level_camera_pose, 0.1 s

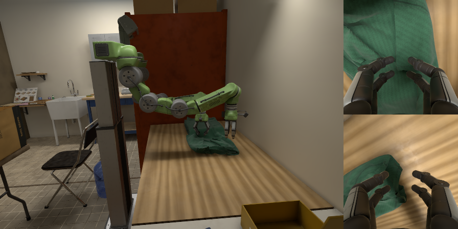R 328 387 986, 0 100 -1, -39 0 -92, 51, tips 19 -33 147, 18 33 147, -18 33 147, -18 -33 147. L 198 462 1225, 0 100 0, -96 0 27, 28, tips 18 22 146, 18 -22 146, -18 -22 146, -18 22 146. Base. Camera 533, -1 25 97, 100 5 0
R582597497500600499461500408051t500500500i500500500m500500500r500500500 L549615556500600500404500527028t500500500i500500500m500500500r500500500 B500500500

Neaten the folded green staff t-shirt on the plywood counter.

Ri500501500r500499500 L550618556500600500404500527029i500499500m500499500
